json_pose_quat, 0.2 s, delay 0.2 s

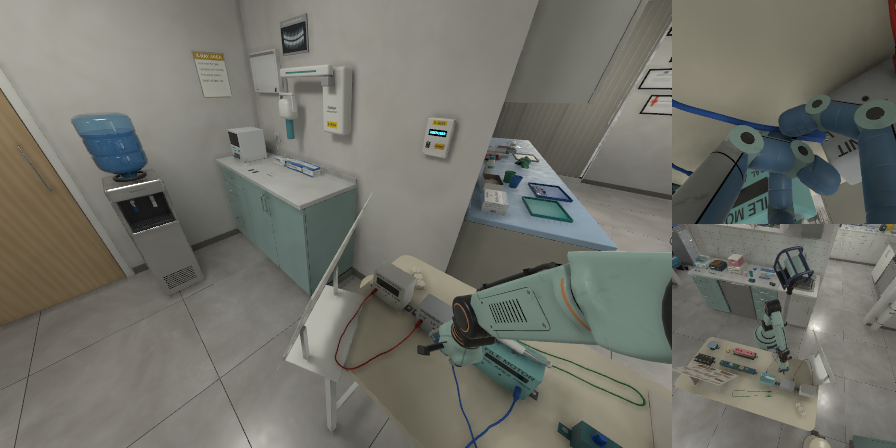R 401 -51 928, 24 -11 -96, 93 -24 26, 14, tips 0 28 100, 8 1 128, -9 1 128. Base. Camera 63 217 1521, 85 7 -52, 8 -100 0
{"arm": {"position": [0.401, -0.051, 0.928], "rotation": [0.116, 0.786, 0.604, 0.064], "gripper": 0.014, "thumb": [0.000, 0.028, 0.100], "index": [0.008, 0.001, 0.128], "middle": [-0.009, 0.001, 0.128]}, "base": [0.000, 0.000, 0.000]}

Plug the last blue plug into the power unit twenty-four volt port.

{"arm": {"position": [0.417, -0.030, 0.903], "rotation": [0.170, 0.869, 0.462, 0.047], "gripper": 0.000, "index": [-0.003, 0.001, 0.121], "middle": [0.002, 0.001, 0.121]}}
